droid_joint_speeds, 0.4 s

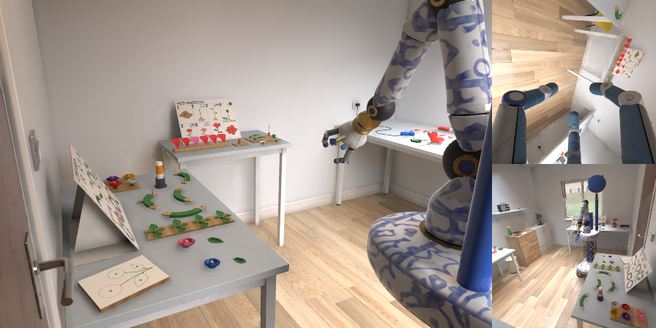R joints -19 9 -27 140 -13 -17 30, 529 -60 276, 74 -9 -67, 61 -34 72, 56, tips 0 -36 146, 31 18 146, -31 18 146. Torso joints 593. Base. Camera -346 763 595, 84 -46 -30, -48 -88 0

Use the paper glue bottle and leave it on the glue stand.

[0.00, 0.00, 0.00, 0.00, 0.00, 0.00, 0.00, 0.60, 0.000, 0.000, 0.000, 0.000, 0.000, 0.000, 0.000, 0.000, 0.000, 0.000, 0.082, -0.214, 0.263]
